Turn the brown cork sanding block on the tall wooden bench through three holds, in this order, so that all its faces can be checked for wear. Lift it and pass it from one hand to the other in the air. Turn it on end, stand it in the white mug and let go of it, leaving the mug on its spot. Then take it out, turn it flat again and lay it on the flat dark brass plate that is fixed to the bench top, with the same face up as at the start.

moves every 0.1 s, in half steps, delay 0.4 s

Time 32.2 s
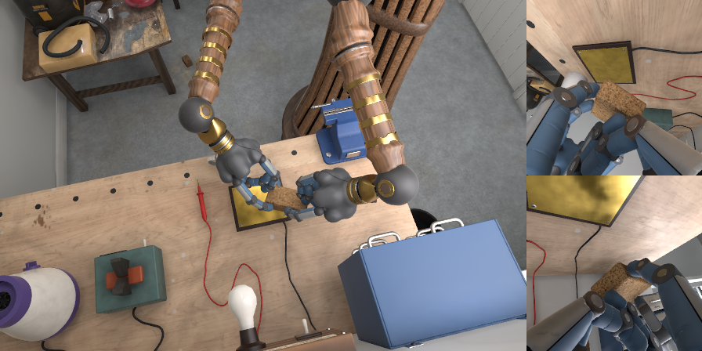C569 R499720323558569457577436501000t500533618i539500686m500495653r461500686e482655455 L518718317438578514554555436000t500468617i543502687m500507652r461502686e543627404

Lt500499505i506498499m500502498r494498499
Lt500499505i506499499r494499499
Li506500499r494500499
Li506500499r494500499
Lt500500503i505500499r495500499
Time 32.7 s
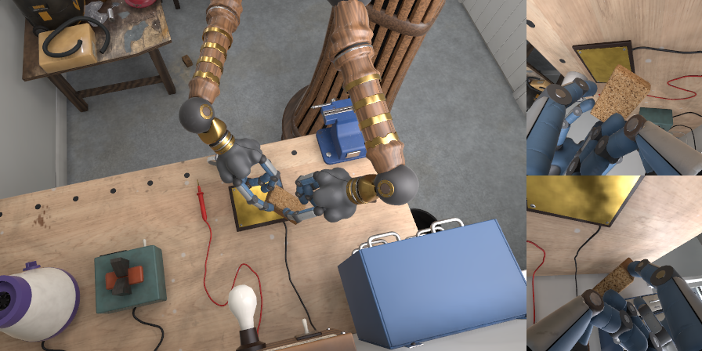C569 R499720323558569457577436501000t500533617i539501687m500494652r461500687e482655455 L518718317438577514554555436000t500466617i549501686m500504655r456501685e543627404

L501498501500502500500t500501501i505500498r495500498
Li505500498r495500498
Lt500500502i503500498
Lt500500503i500500498r500500498
L504498501t500499504i497500498r502500498
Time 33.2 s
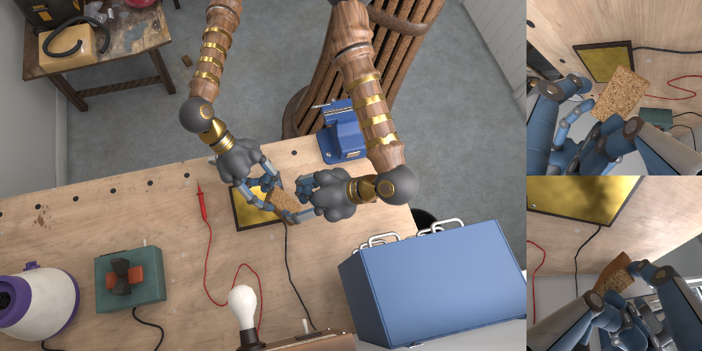C569 R499720323558569457577436501000t500533618i539501687m500494652r461500687e482655454 L518718317438577514554555436000t500466617i556500685m500503656r448500683e543627404

L508492500t500499505i496500498r503500498
L516482499i496500498
R501496504 L525466497500498500500t500500505i496500498e494488489
R497492506501500501500 L534454495500496500500i497500498e492482489
R489482514501500507500 L540442492503490500500i498500499e489478489
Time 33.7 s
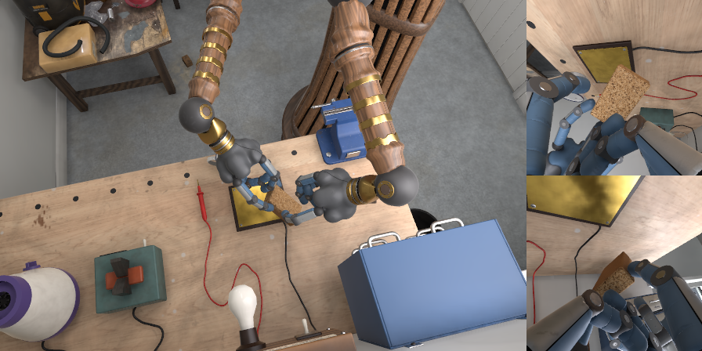C569 R499720323558569457577436501000t500533617i539501687m500494652r461500687e482655454 L518718317439577515553555435000t500466617i557500681m500504655r446500680e543627403

R481472524501498513500 L543434492504484499500e486476491
R476464535504496521500 L540430492504480499500e482470496
R471456539507494527500 L537428492504474499500e480464497
R470456544508492531500 L534428492506472500500e479460496
R471460545510490535500 L534430492506472500500e480460494
